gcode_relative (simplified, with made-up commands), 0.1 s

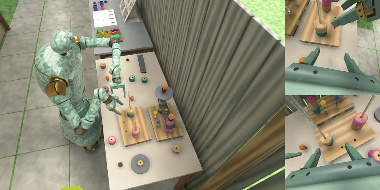R 503 -240 147, 60 -1 -80, -1 -100 0, 78. L 474 -111 117, 15 -63 -76, -97 -23 0, 78. Base. Camera 686 -1022 1309, -2 62 -79, 100 3 0

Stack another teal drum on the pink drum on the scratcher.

T1 G91 G1 X5.5 Y19.8 Z-3.5 A-0.1 B-0.7 C1.7 S78.4
T2 G91 G1 X-15.0 Y15.7 Z-1.8 A0.1 B0.0 C-4.1 S78.4
